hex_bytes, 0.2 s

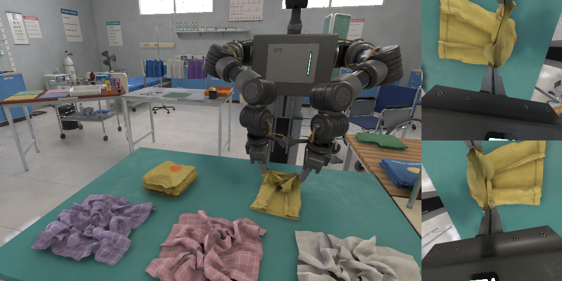R 184 398 725, 24 95 21, -32 28 -91, 2. L 308 401 684, -10 95 31, 36 -25 90, 2. Base. Camera 1277, 0 37 93, 100 0 0

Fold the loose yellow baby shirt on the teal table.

7F88D08318057F5802FFF7F174383D800800800FFF800800800
